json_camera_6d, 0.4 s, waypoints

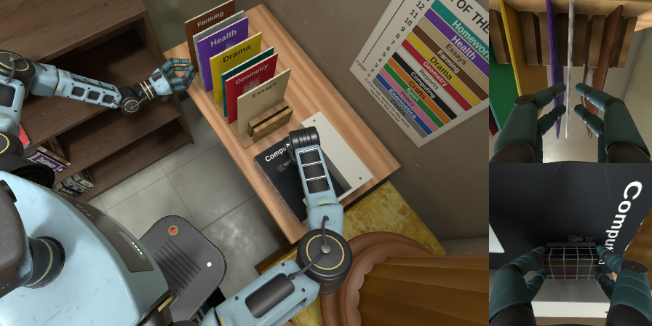R 187 -20 931, 18 15 97, -61 -76 23, 67, tips 19 -41 132, 19 42 131, -19 42 131, -19 -41 132. L -186 -314 964, 83 -52 19, -55 -79 27, 13, tips 19 15 131, 19 -14 131, -19 -14 131, -19 14 131. Base. Camera 1724, 3 -31 -95
{"right": {"position": [0.187, -0.020, 0.931], "rotation": [-0.775, 0.630, 0.047, -0.606, -0.762, 0.227], "gripper": 0.067, "thumb": [0.019, -0.041, 0.132], "index": [0.019, 0.042, 0.131], "middle": [-0.019, 0.042, 0.131], "ring": [-0.019, -0.041, 0.132]}, "left": {"position": [-0.186, -0.314, 0.964], "rotation": [-0.010, 0.330, 0.944, -0.553, -0.788, 0.270], "gripper": 0.013, "thumb": [0.019, 0.015, 0.131], "index": [0.019, -0.014, 0.131], "middle": [-0.019, -0.014, 0.131], "ring": [-0.019, 0.014, 0.131]}, "base": [0.000, 0.000, 0.000]}

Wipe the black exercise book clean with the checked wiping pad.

{"right": {"position": [0.235, 0.022, 0.907], "rotation": [-0.788, 0.614, 0.053, -0.589, -0.775, 0.230], "gripper": 0.052, "thumb": [0.019, -0.023, 0.130], "index": [0.016, 0.011, 0.126], "middle": [-0.020, 0.010, 0.126], "ring": [-0.020, -0.011, 0.126]}, "left": {"position": [-0.185, -0.313, 0.964], "rotation": [-0.010, 0.330, 0.944, -0.552, -0.789, 0.269], "gripper": 0.013, "thumb": [0.019, 0.014, 0.131], "index": [0.019, -0.014, 0.131], "middle": [-0.019, -0.014, 0.131], "ring": [-0.019, 0.014, 0.131]}, "base": [0.000, 0.000, 0.000]}
